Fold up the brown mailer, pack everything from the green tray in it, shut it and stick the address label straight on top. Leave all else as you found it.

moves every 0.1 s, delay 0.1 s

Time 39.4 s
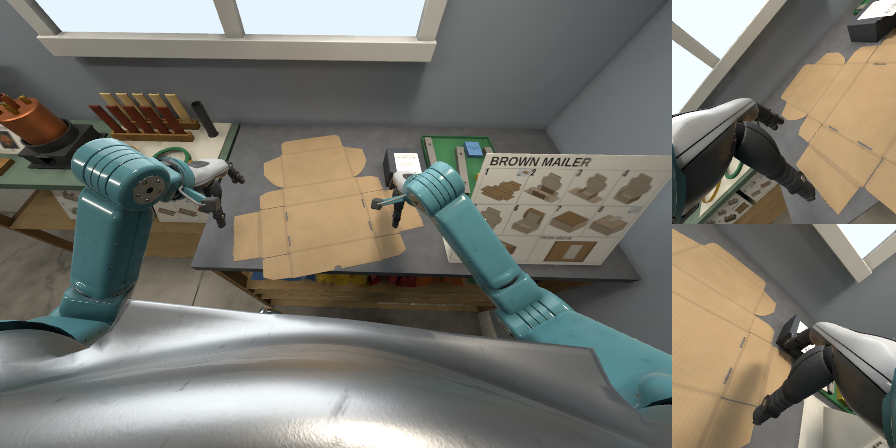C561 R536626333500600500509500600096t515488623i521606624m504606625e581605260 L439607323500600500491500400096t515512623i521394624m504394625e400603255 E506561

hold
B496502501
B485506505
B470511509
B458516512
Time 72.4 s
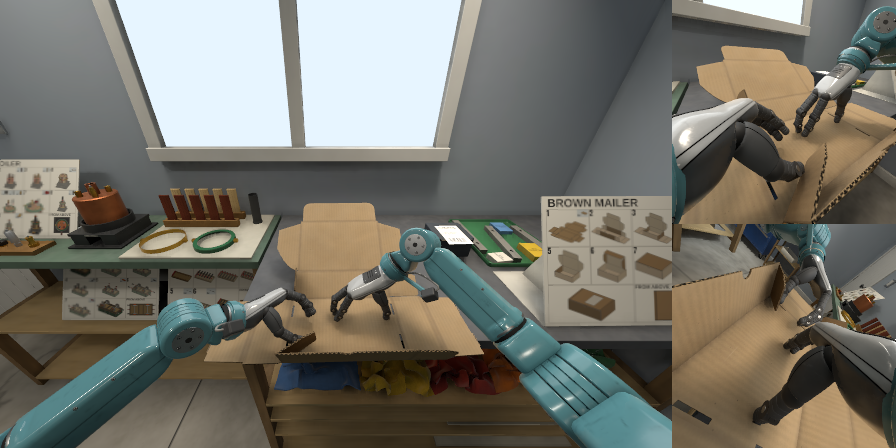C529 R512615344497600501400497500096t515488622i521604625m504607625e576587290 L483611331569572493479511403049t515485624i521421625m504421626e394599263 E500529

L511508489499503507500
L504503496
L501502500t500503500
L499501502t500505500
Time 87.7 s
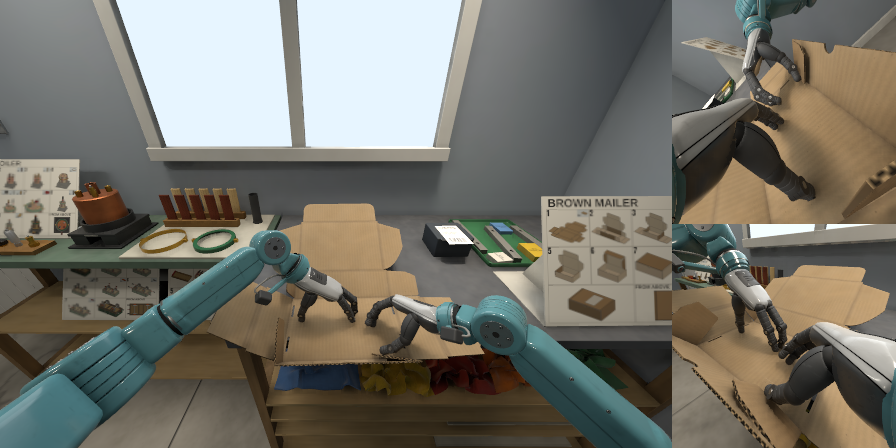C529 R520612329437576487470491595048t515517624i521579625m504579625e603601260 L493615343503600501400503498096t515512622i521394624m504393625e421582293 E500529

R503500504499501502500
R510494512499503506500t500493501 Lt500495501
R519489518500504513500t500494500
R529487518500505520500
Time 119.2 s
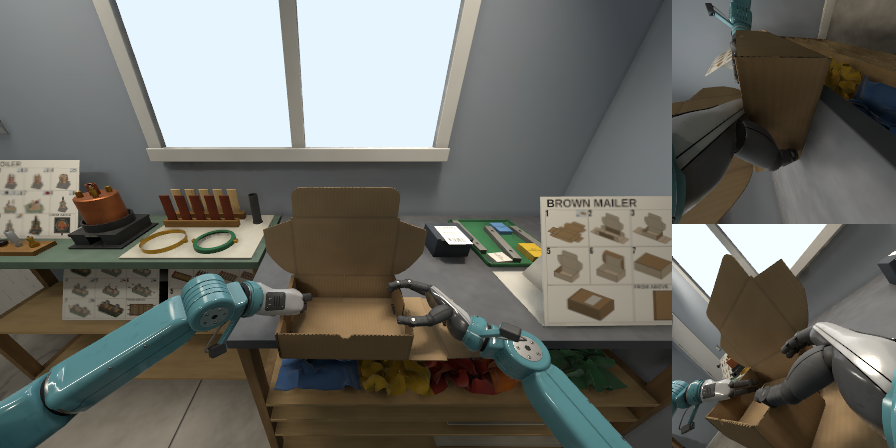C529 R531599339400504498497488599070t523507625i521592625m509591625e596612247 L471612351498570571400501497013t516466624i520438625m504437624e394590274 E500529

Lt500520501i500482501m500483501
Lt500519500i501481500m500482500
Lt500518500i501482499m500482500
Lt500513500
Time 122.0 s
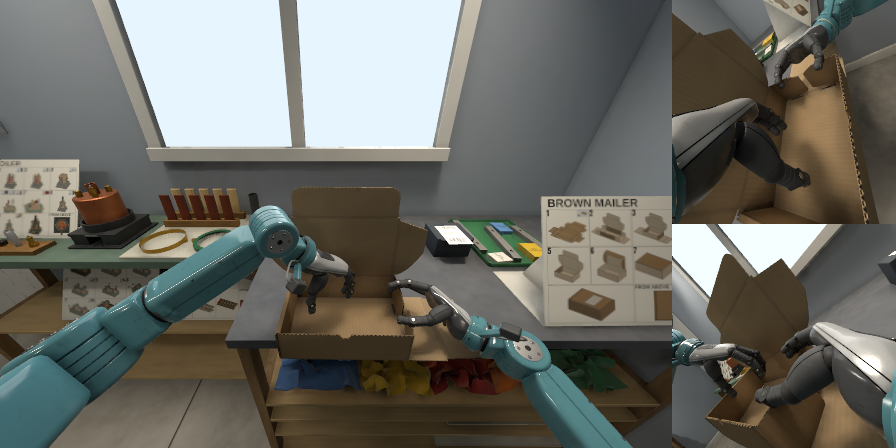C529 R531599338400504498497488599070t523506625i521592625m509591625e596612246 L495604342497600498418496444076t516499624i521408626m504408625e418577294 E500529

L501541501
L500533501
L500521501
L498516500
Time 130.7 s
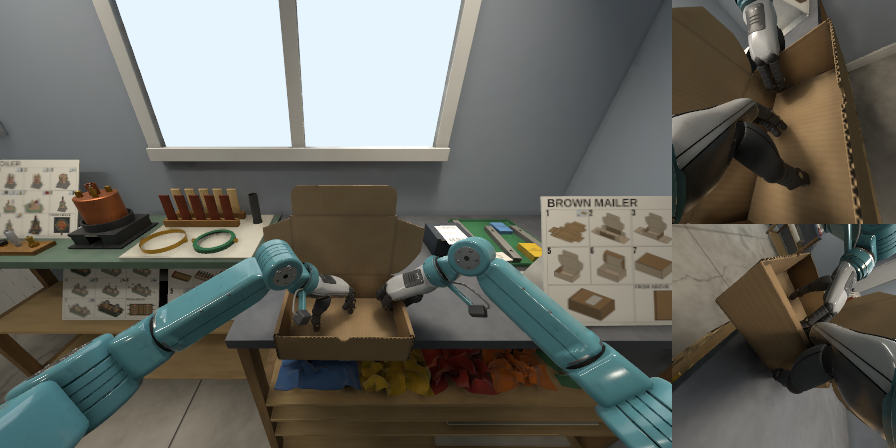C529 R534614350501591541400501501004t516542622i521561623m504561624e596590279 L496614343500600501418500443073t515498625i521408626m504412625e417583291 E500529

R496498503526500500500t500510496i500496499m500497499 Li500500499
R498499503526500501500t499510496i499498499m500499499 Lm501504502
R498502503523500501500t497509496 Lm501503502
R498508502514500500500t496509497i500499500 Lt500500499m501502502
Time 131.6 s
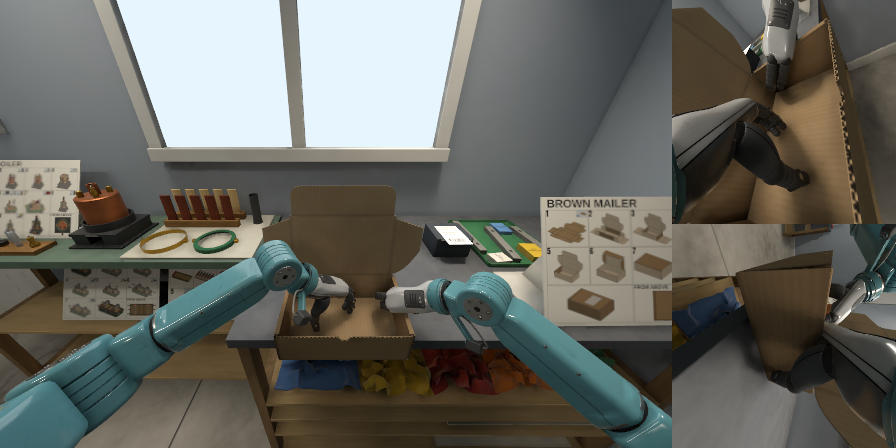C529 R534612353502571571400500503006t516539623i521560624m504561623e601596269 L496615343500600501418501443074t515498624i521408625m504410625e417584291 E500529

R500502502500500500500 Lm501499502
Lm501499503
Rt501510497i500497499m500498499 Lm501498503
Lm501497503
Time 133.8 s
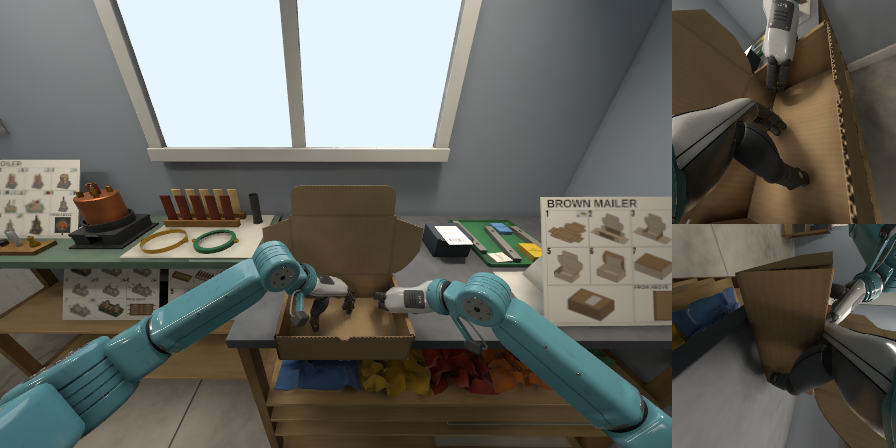C529 R533612352501572569400500501018t516533624i521566624m504567624e601596269 L496614342501600501418501443074t515498625i521408625m504408626e417584291 E500529

R501475495481499500500t499475500i500520501m500518501 L499517498498500501500t500502500m501491501
R501465492473499500500t500479500i500520500m500519500 Lt500502500
R501466490468500501500t500483500i500517500m500517500
R502469490466502502500t500490500i500510500m500509500
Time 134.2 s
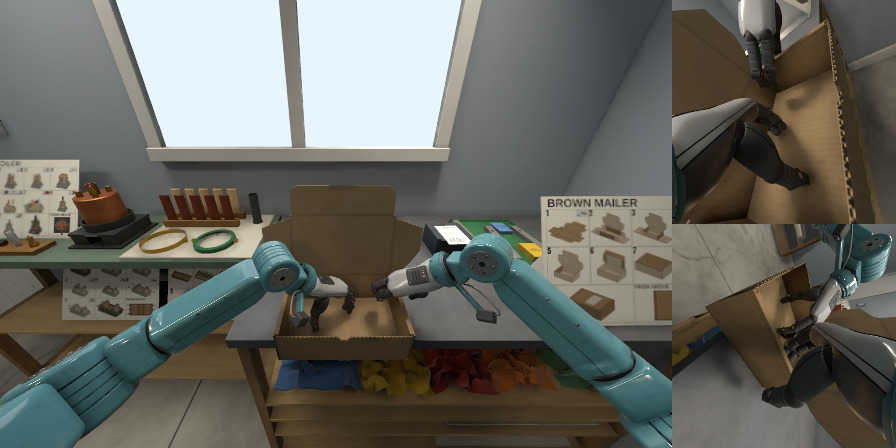C529 R534601347500592539400500501069t515506624i521591625m504589625e598585281 L496614342501600502418502443075t514498624i521408625m504408626e417584291 E500529

R505474491467505505500i500503500 Lm501491500
R509480493469511509500i500498500 Lt501503500
R514487495472517511500
R517492497475521513500 Lt502503500
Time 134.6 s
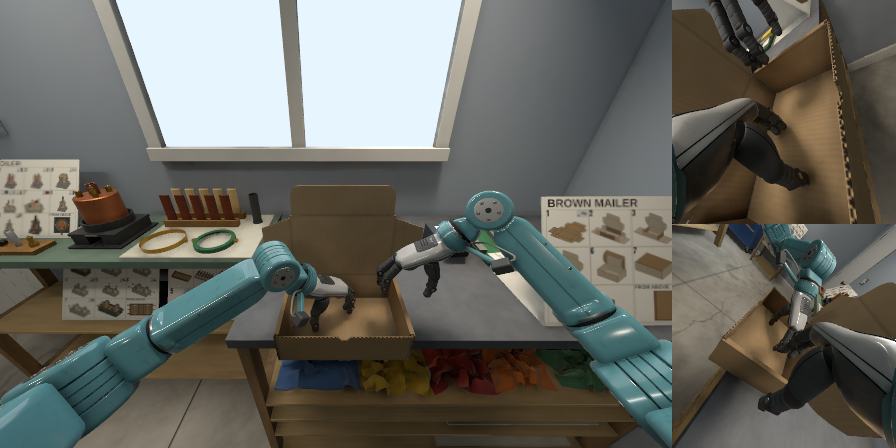C529 R537592342491599496402492517077t515501624i521593625m504593625e594578287 L496614342500600501418501443076t514498624i521408625m505407625e417584291 E500529

R518495498477523514500 Lm500492501
R518496499478524514500
R519496498479524513500
R519497497479524513500 Lm500493501
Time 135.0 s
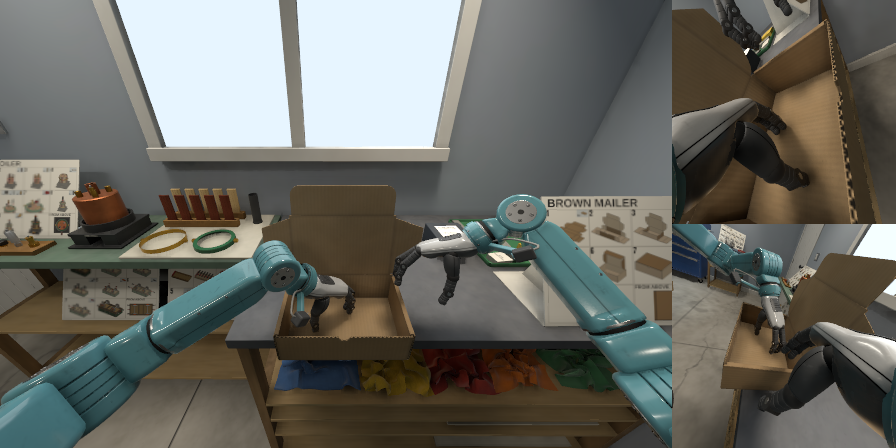C529 R544589339466590472417485553076t515501624i521592625m504593625e600581282 L496614342500600501418501443076t514498624i521408625m504406625e417584291 E500529

R519497497479523514500
R519497497478523514500 Lt503503500m500494501
R519497496478524514500
R519498496478524514500
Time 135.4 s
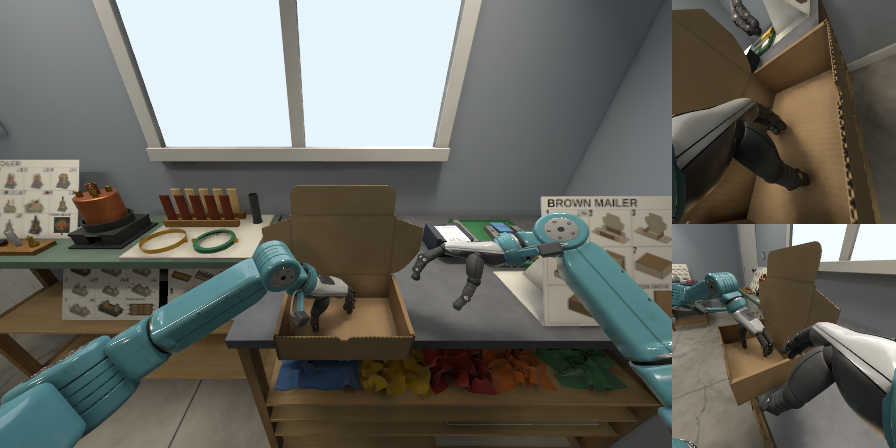C529 R550586337438570464443492582076t515501624i521592625m504593625e607585272 L496614342500600501418501443076t514498624i521408625m504406625e417584291 E500529

R515499497483518511500
R507500499491509505500 Lm500495501
Lt504503500
R500501502500500500500
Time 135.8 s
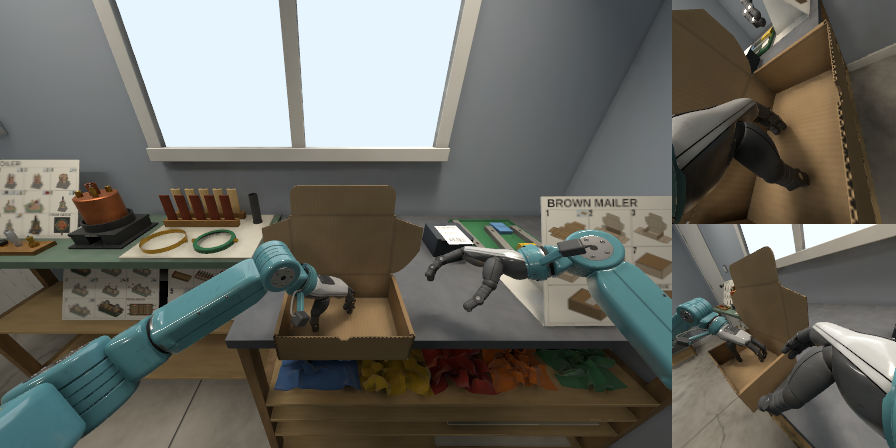C529 R554585336426557465458500591076t515501624i521592625m504593625e611587266 L496614342500600501418501443076t514499625i521408625m504407625e417584291 E500529

hold
R500501501500501502500 Lm499495500
R502502501497509511500
R504503502495517521500
R506503503494522527500 Lm499496501
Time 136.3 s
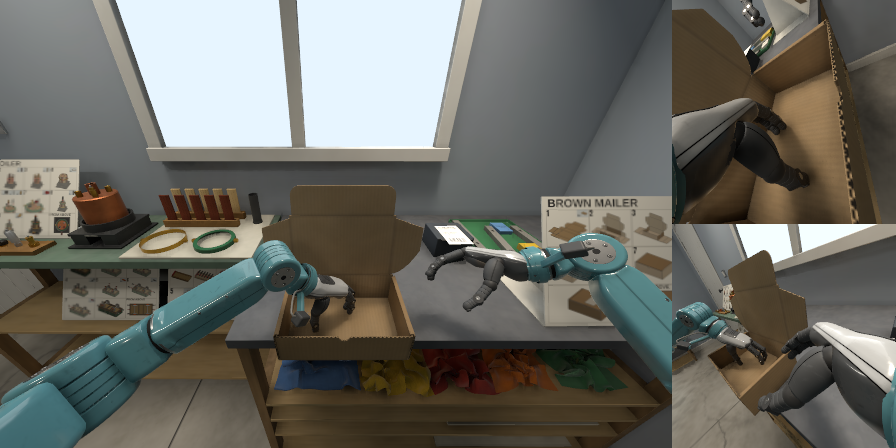C529 R554585336418548471466498594076t515501624i521592625m504593625e612592260 L496615342500600501418501443076t514499624i521408625m504407625e417584291 E500529

R505503507494522527500 Lt505503499
R505502520495519523500e489521484
R503501535496514518500
R500500542497508510500 Lt505503500
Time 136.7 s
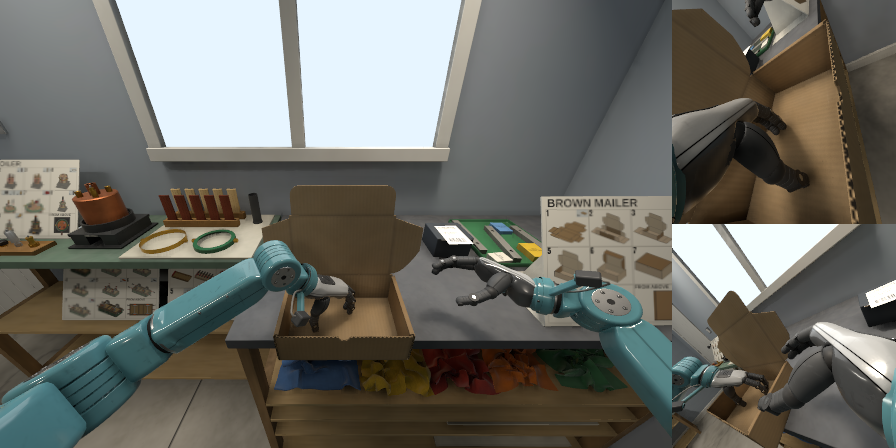C529 R556583342401514495495499600076t515501624i521592625m504593625e608601253 L496615342500600501418501443077t514499624i521408625m504406625e417584291 E500529

R495500540 Lm500497502
R486500528
R478501515 Lt505502501
R479501500 Lt505502501
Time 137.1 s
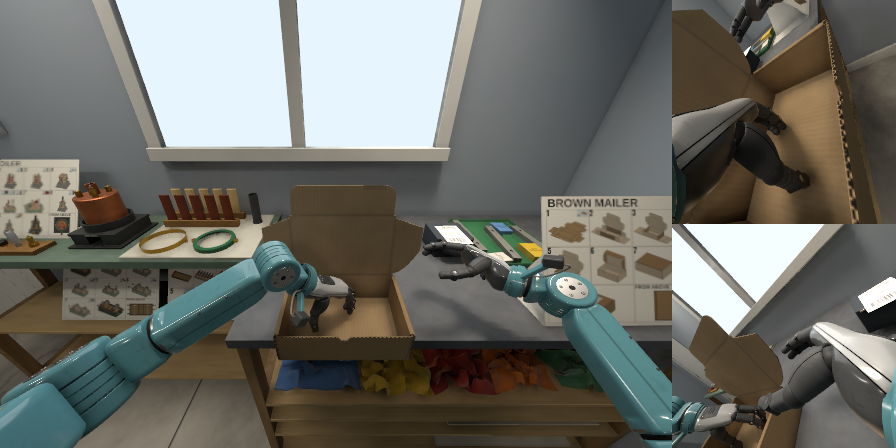C529 R552583356400508499499500600076t515501624i521592625m504593625e601600263 L496615342501600502418502443077t515500624i521408625m504407625e417584291 E500529

R484499489
R489498476
R490497467500501500500
R482498468500505500500 Lt506502500
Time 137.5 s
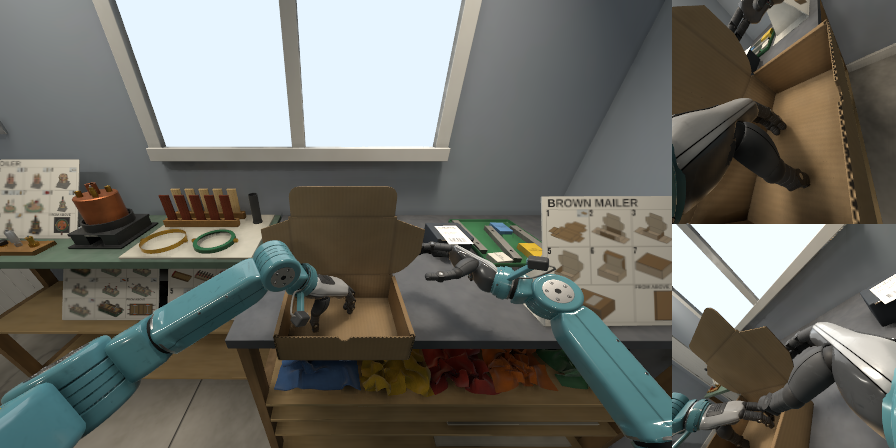C529 R546582349400509500500500600077t515501624i521593625m504593625e604602255 L496614342501600501418501443077t515499625i521408625m504407625e417584291 E500529

R472499474500510500500m500498500
R468500483499512500500e513495483 Lt506501500
R468500491500512500500m500496500e504499494
R467500496501511501500i500497501m500496501e480518499
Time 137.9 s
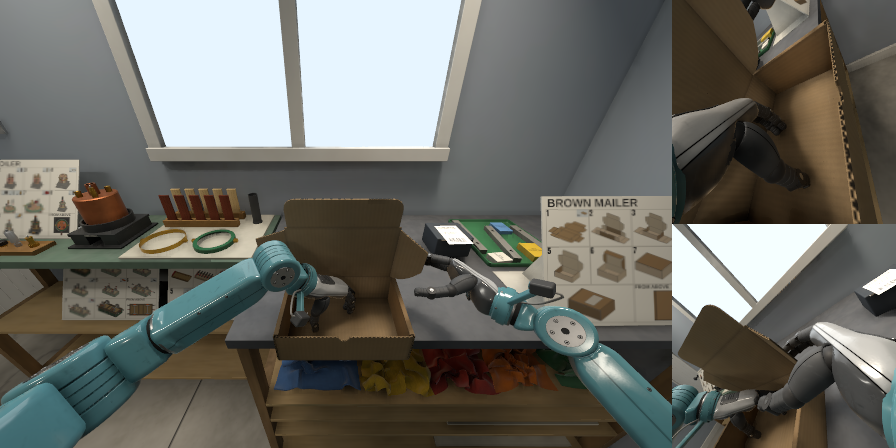C529 R536581340402510515515501599078t515501624i521594625m504595625e609602247 L496615342501600502418501443077t515500624i521408625m504407625e416584291 E500529

R463502503500514501500m500496501e445541502
R460503512500519500500i501496501e417549504
R464502520500520500500i501496501m500500499e413538506 Lt506500500
R472503522499518500500m500501499e429521507
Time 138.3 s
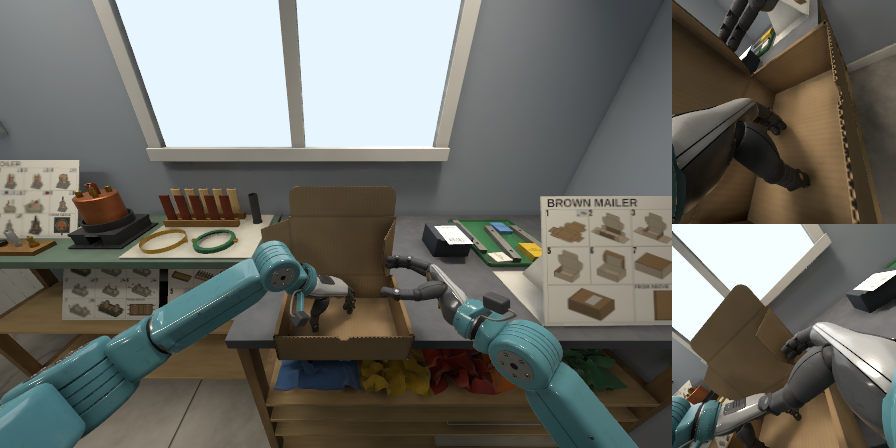C529 R521581343408508538538499592075t515501624i521592626m504591626e581619248 L496614342501600502418501443077t515499624i521408625m504407625e417584291 E500529

R480504523499513500500m500502500e456507512
R485505524499507500500e479499516 Lm499498501
R492504519499503500500i500501499e493497514
Ri499502499
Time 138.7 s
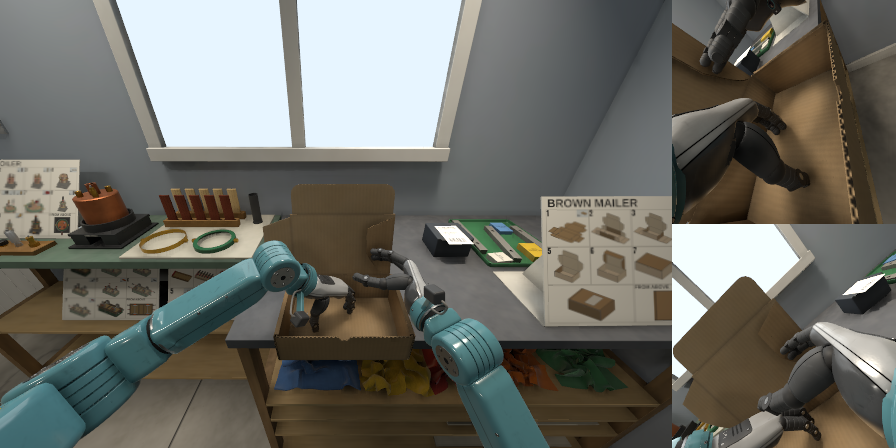C529 R514582352415508552552500585075t515501624i522590626m504591625e569620252 L496615342501600502418501443077t515499624i521408625m504407625e417584291 E500529

hold
R498502503m500503500
Rm500504500 Lt506500501
hold
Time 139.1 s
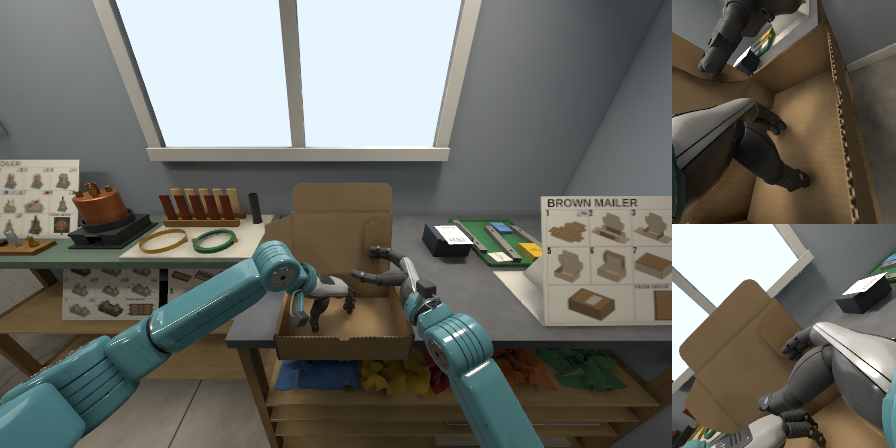C529 R514582352416508553553500585075t515501624i521592625m504590625e568620253 L496614342501600502417501444077t515499624i521408625m504407625e417584291 E500529

Rm500505500 Lm499498501
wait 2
Rm500505500 Lm500499500
R504502496500497500500
R509501487500493500500m500506500
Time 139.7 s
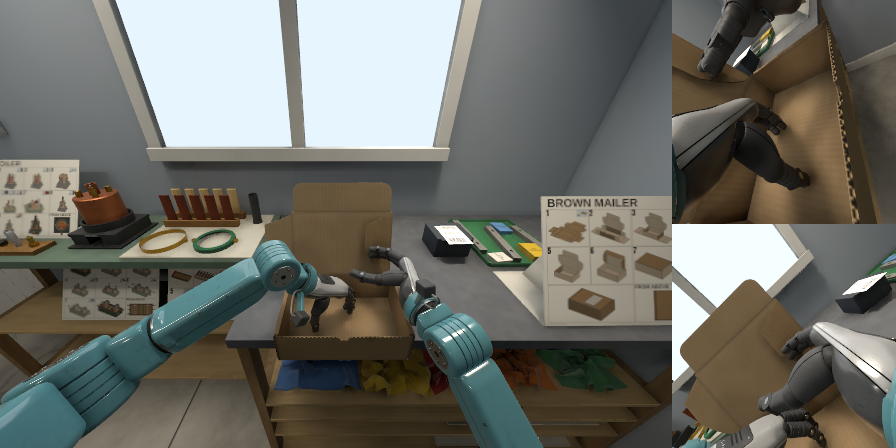C529 R514582352415508553553500585076t515501624i521592625m504591625e570620252 L496614342500600501417501444076t515499625i521408625m504407625e417584291 E500529

R514501480500490500500
R515501476500487500500m500503500 Lt506500500
R516504473500483499500m500502501 Lm499500502
R517506471500479499500m500500501
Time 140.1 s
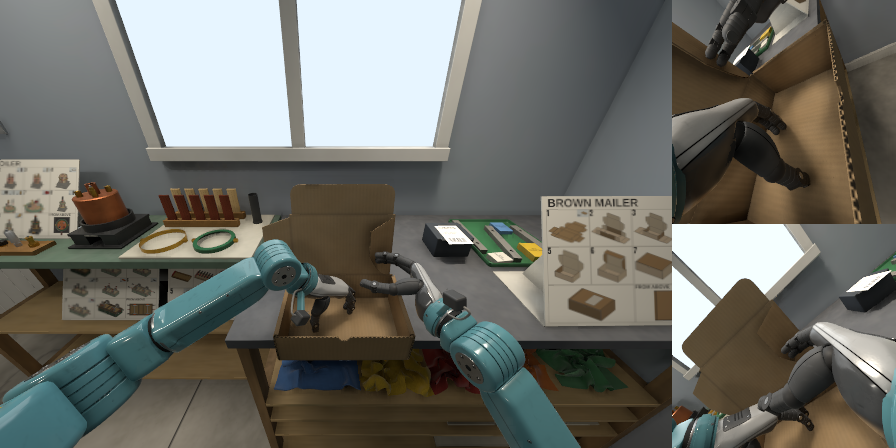C529 R519582342408508539539500592078t515501624i521592625m504596625e590615247 L496614342500600501417500443077t515499625i521408625m504407624e417584291 E500529

R516507472500477500500m500499501
R513506476499478500500m500497500
R512504487499486500500m500497499
R509502497m500497499
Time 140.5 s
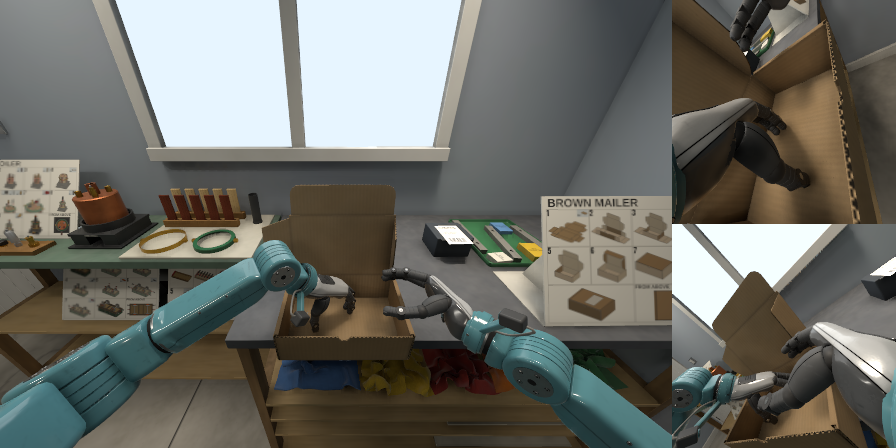C529 R525584330401509510510500599077t515501624i521592625m504595626e617592247 L496614342500600501417501444077t515499624i521408625m504407625e417584291 E500529

hold
hold
hold
Lm500500502
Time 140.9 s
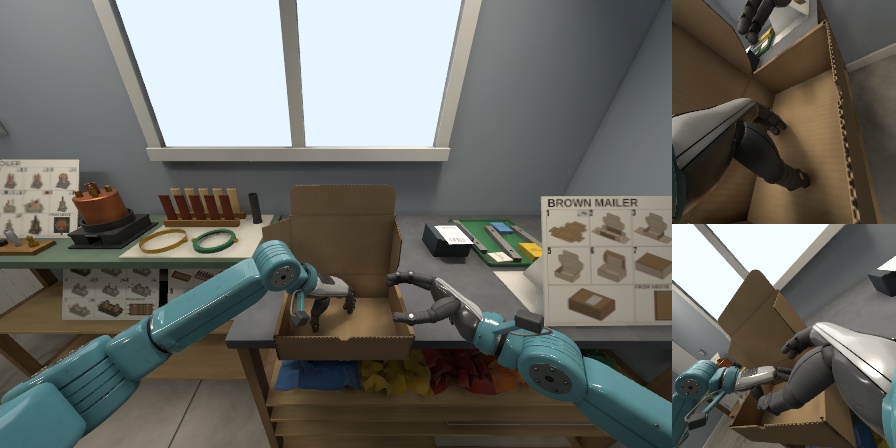C529 R526584329401509508508500600076t515501624i521592625m504592625e619590247 L496614342500600501417501444077t515499624i521408625m504407625e417584291 E500529

Lt507499500
hold
R499500501 Lm500500501
hold
R500501501 Lt506498500
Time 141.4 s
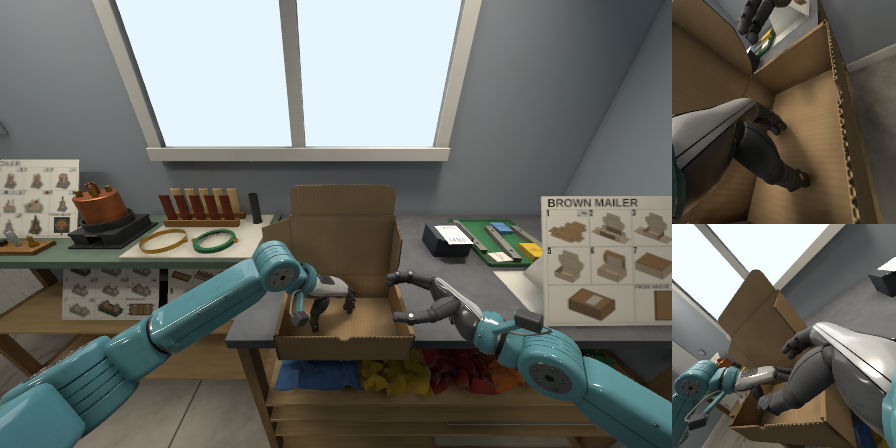C529 R526584329401509508508500600076t515501624i521592625m504592625e618590247 L496614342501600502417502444077t515499624i521408625m504407625e417584291 E500529

hold
R500501502500500499500 L498515498m499501501
R496502505504494491500e505483515 L497504498497499502500t506498501
R491503510509487479500e506470530 L497489498496499503500t506498501
R489502512512484472500e499473535 L495473499496498501500t499499501
R487501510513482471500e491484535 L493459498496496498500t495501500m500501500
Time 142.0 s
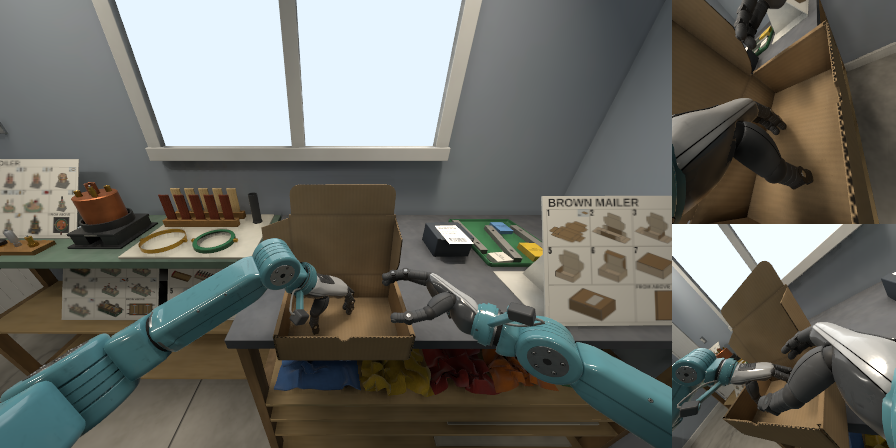C529 R524585331404528498496491600076t515501624i521592625m504592625e619582256 L495611341499600498418498443075t521498625i521408625m503407626e417581291 E500529

R486502509513482471500 L486462494492492493500m501500499
R486503510513482470500 L479471490487487486500
R485503509513482470500 L473479487484483480500
R485503508513482470500 L471483485483481478500t499500500
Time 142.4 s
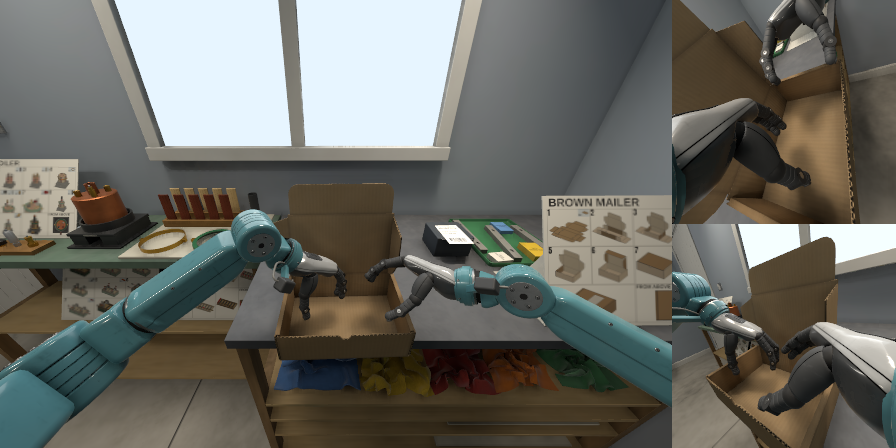C529 R519587334427566484464481591076t515501624i521592625m504592625e612577272 L489597337514598486427501432076t516499625i521408625m504408625e408580289 E500529

R484505508513483471500 L471486484483480478500
R484506509513483471500 L471487484484481478500
R484508508513483471500 L470490486485481477500
R484511507513483471500 L470493489486480476500
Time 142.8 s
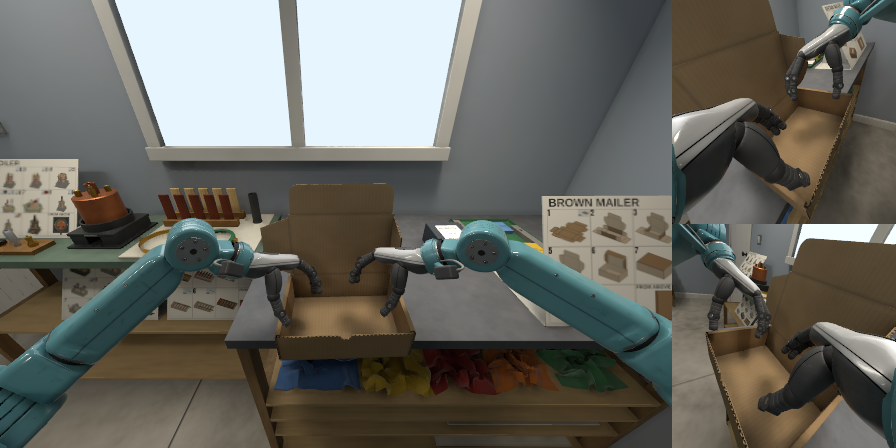C529 R513591338465592485435487575076t515501624i521592625m504592625e600570286 L478590330550582474450503413076t515499625i521408625m504408625e393587275 E500529

R486521506511484474500 L470499493489478476500
R488532505510487478500 L469504496492477477500
R493542503506492487500e486507505 L470508499493478477500
R497547501503497495500e495515498 L471509500495478478500
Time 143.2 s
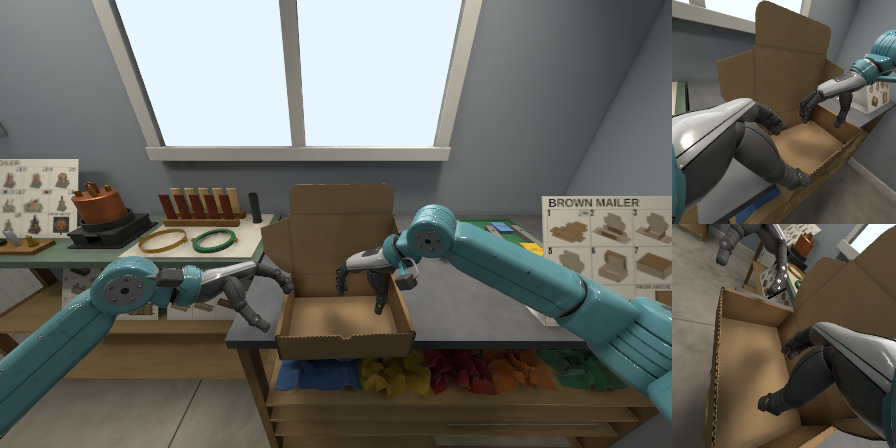C529 R509601341501600497419503558076t515501624i521592625m504592625e589568293 L466589328582556485481502402076t515499625i521408625m504408625e383593254 E500529

R500542500 L481507501497485485500
R500532500 L492504500499494494500
R500519500
hold
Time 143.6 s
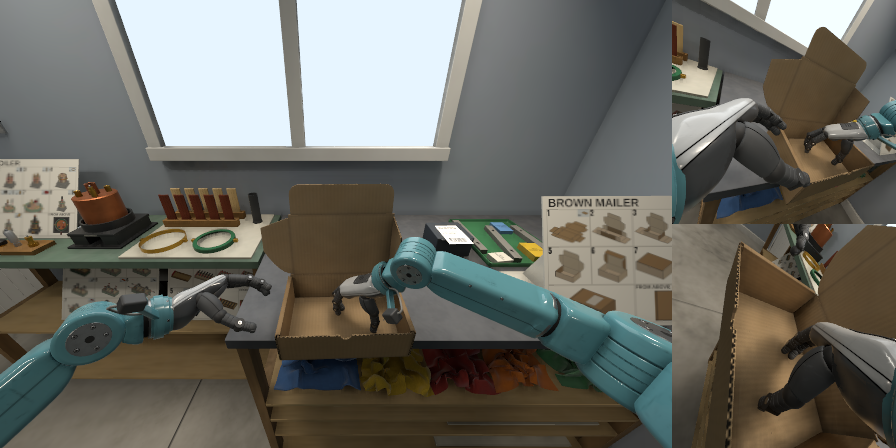C529 R509614342501600500418501557074t515501624i521591625m504590624e589573292 L460590329592540499499500400076t515499625i521408625m504408625e381595246 E500529

Rm500502501
Ri501502500m500503501
hold
Ri501503500 L496499505499499496500
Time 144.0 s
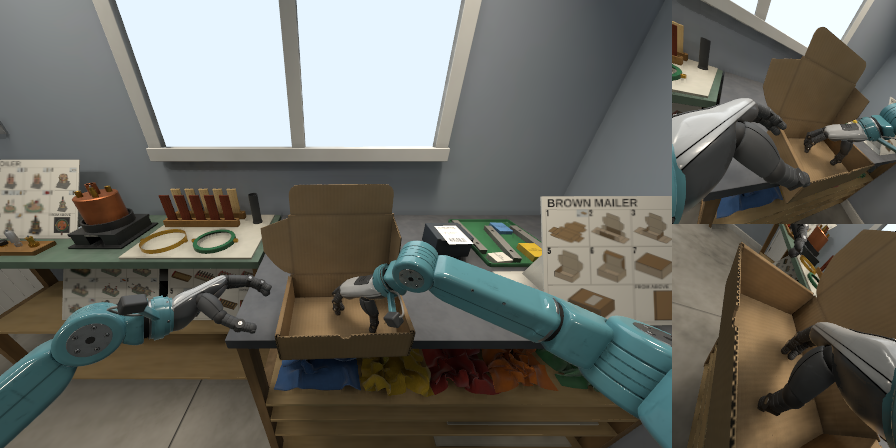C529 R509615342500600501418500557075t515501624i521591625m504590624e590574291 L460590329592540499498500400076t515499625i521408625m504408625e381596246 E500529

Rm500504502 L484493513499498486500
Rt499501501i500504501 L473490522500498479500
Rm499505502 L471489532501498478500
L478492540501498483500
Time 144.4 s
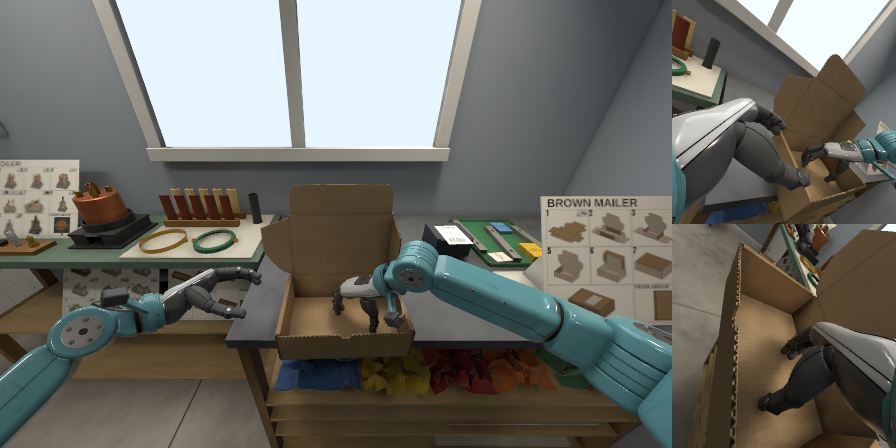C529 R509614342500600501418499557074t515502625i521591626m504591625e590574291 L451585337599517501501500400076t515499625i521408625m504408625e385601246 E500529

Ri501505499 L488495547500499491500
Ri500504499m500502500 L498497546
Rt500505500i500501500m500499500 L510499535
Rt500511500i500494500m500498500 L519500520500499500500
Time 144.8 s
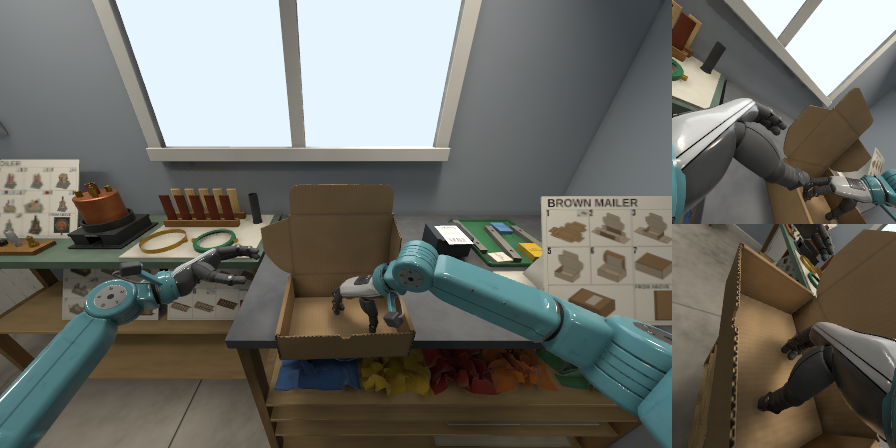C529 R509615342501600501418500557076t515501625i521594626m504590625e590573291 L450583354600508501501500400076t515499625i521408625m504408625e394601260 E500529

Ri500493501 L523501505
Ri500494501 L520500492
Rt500506501m500500501 L513498477
Rt500503500i500496500m500501501 L511498468499498501500
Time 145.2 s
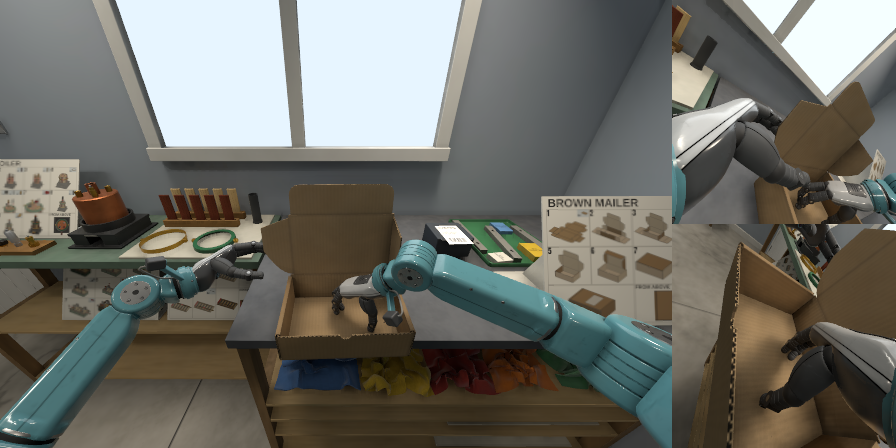C529 R508614342501600500418500557071t515505625i521593626m504589625e590573292 L458582351600508502502500400076t515499625i521407625m504407625e394603259 E500529

Rt500501500 L518498468499495500500
Rt501500500i500497500m500502501 L529498473500491500500i501501501
Ri500498500 L534499482500489500500i501502501e509513487
Rt500499500m500503501 L535499490500488499500m500505501e537531492
